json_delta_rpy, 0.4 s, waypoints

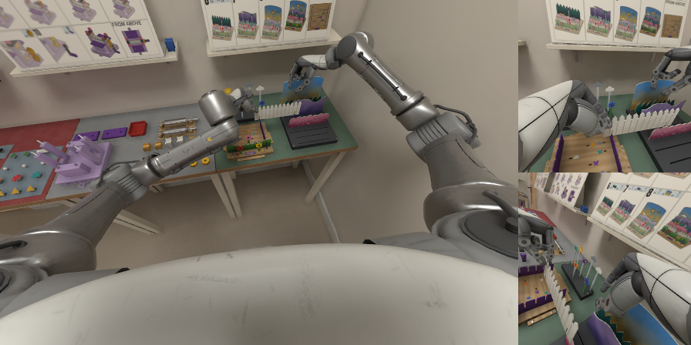R 743 -215 197, 0 35 -94, 74 63 23, 4, tips 16 36 134, 17 65 135, 7 47 80, -11 43 71. L 666 -50 168, 19 -60 -78, -98 -18 -11, 0, tips 18 -47 133, 18 -58 136, 7 -49 68, -11 -47 60. Base. Camera 124 -9 620, 50 -5 -86, -11 -99 0

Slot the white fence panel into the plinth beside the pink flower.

{"right": {"position": {"x": -0.2, "y": 0.7, "z": 0.1}, "thumb": {"thumb_x": -0.1, "thumb_y": -0.3, "thumb_z": -0.4}, "index": {"index_x": -0.1, "index_y": -0.1, "index_z": 0.0}, "middle": {"middle_x": -0.1, "middle_y": 0.2, "middle_z": -0.2}, "ring": {"ring_x": 0.0, "ring_y": 0.0, "ring_z": 0.1}}, "left": {"position": {"x": -54.1, "y": 129.8, "z": -31.2}, "thumb": {"thumb_x": 5.0, "thumb_y": -38.9, "thumb_z": -23.0}, "index": {"index_x": 8.9, "index_y": 43.4, "index_z": -28.2}, "middle": {"middle_x": 0.0, "middle_y": 0.3, "middle_z": 0.1}, "ring": {"ring_x": 0.0, "ring_y": 0.7, "ring_z": 0.3}}}
